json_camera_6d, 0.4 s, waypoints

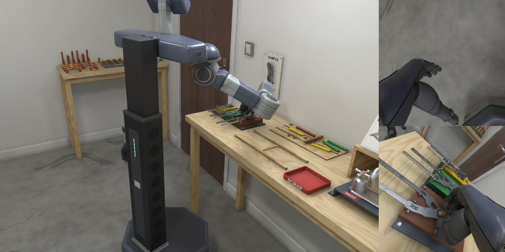R 319 -47 1858, -2 90 43, -52 -38 77, 10, tips 17 29 106, 18 65 108, 6 44 74, -10 40 66, -21 39 59. L -378 227 2213, 26 97 -1, 49 -14 -86, 96, tips 15 12 123, 21 -106 124, 4 -106 125, -13 -107 122, -28 -104 102. Base. Camera 1612, 0 -91 -41
{"right": {"position": [0.319, -0.047, 1.858], "rotation": [-0.854, 0.212, -0.474, -0.519, -0.379, 0.766], "gripper": 0.010, "thumb": [0.017, 0.029, 0.106], "index": [0.018, 0.065, 0.108], "middle": [0.006, 0.044, 0.074], "ring": [-0.010, 0.040, 0.066], "little": [-0.021, 0.039, 0.059]}, "left": {"position": [-0.378, 0.227, 2.213], "rotation": [0.832, -0.219, 0.511, 0.492, -0.137, -0.860], "gripper": 0.096, "thumb": [0.015, 0.012, 0.123], "index": [0.021, -0.106, 0.124], "middle": [0.004, -0.106, 0.125], "ring": [-0.013, -0.107, 0.122], "little": [-0.028, -0.104, 0.102]}, "base": [0.000, 0.000, 0.000]}

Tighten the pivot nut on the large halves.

{"right": {"position": [0.316, -0.047, 1.858], "rotation": [-0.133, 0.406, -0.904, -0.990, -0.091, 0.105], "gripper": 0.005, "thumb": [0.017, 0.034, 0.106], "index": [0.018, 0.060, 0.108], "middle": [0.006, 0.044, 0.074], "ring": [-0.010, 0.040, 0.066], "little": [-0.021, 0.039, 0.059]}, "left": {"position": [-0.378, 0.227, 2.213], "rotation": [0.832, -0.218, 0.511, 0.492, -0.137, -0.860], "gripper": 0.096, "thumb": [0.015, 0.012, 0.123], "index": [0.021, -0.106, 0.124], "middle": [0.004, -0.106, 0.125], "ring": [-0.013, -0.107, 0.122], "little": [-0.028, -0.104, 0.102]}, "base": [0.000, 0.000, 0.000]}
